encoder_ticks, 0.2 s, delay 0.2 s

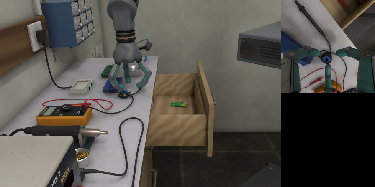R joints -48 59 91 -9 35 -113, 426 406 217, 0 0 -100, -88 48 0, 47, tips 0 -32 133, 27 16 133, -27 16 133. Torso joints 541. Camera -267 898 552, 73 -56 -39, -63 -77 -7
1503,2720,3081,1949,2444,765,47,0,-32,133,27,16,133,-27,16,133,541

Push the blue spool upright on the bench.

1501,2731,3078,1952,2434,770,47,0,-31,133,28,16,133,-27,16,133,541
